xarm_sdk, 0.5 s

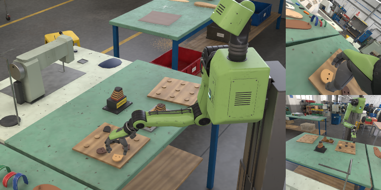R 475 -312 60, 1 -3 -100, 92 -40 2, 59, tips 15 9 124, 24 84 126, 6 84 126, -10 40 66. Base. Camera 496 1309 1283, -8 -87 -49, -100 9 -1
arm.set_servo_cartesian([474.9, -311.8, 59.9, 178.7, 1.1, 66.7])
arm.set_gripper_position(527)
arm.move_thumb(15.1, 9.4, 124.5)
arm.move_index(23.6, 84.2, 125.7)
arm.move_middle(6.0, 83.6, 125.5)
arm.move_ring(-9.8, 40.0, 65.7)
base.move(0.0, 0.0, 0.0)

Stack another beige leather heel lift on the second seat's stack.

arm.set_servo_cartesian([474.0, -310.7, 29.6, 178.8, 0.6, 67.2])
arm.move_thumb(15.1, 9.5, 124.5)
arm.move_index(23.6, 84.3, 125.7)
arm.move_middle(6.0, 83.7, 125.5)
arm.move_ring(-9.8, 40.0, 65.8)
base.move(-0.3, 0.0, 0.0)
